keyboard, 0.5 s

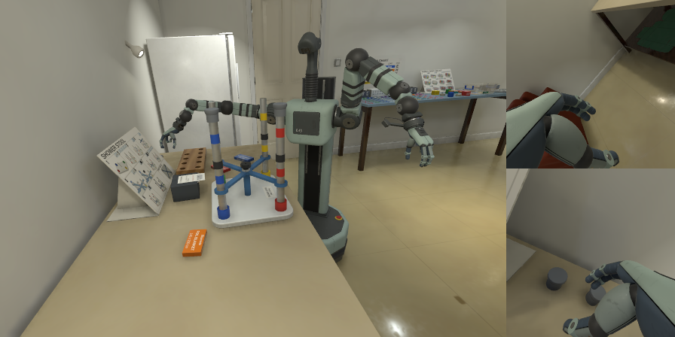R -508 412 1334, -8 94 -33, -99 -3 15, 56, tips 12 5 104, 20 74 105, 5 74 105, -8 34 55. L 572 354 827, 1 100 1, -21 -1 98, 57, tips 13 -4 104, 20 -74 105, 5 -74 105, -8 -34 55. Base. Camera 521, -2 40 92, 100 5 0

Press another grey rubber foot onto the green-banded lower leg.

R> a72 f27 w44 k5 e12 l1
